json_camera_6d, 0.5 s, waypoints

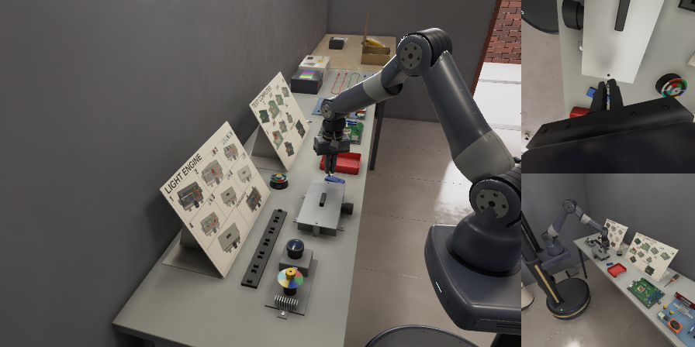R 236 -14 1274, 2 85 53, -98 12 -14, 8. Base. Camera 771, -2 -85 -53
{"arm": {"position": [0.236, -0.014, 1.274], "rotation": [0.181, 0.519, -0.836, -0.983, 0.115, -0.142], "gripper": 0.008}, "base": [0.000, 0.000, 0.000]}

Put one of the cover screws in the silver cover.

{"arm": {"position": [0.236, -0.007, 1.278], "rotation": [0.181, 0.520, -0.835, -0.983, 0.114, -0.142], "gripper": 0.000}, "base": [0.000, 0.000, 0.000]}
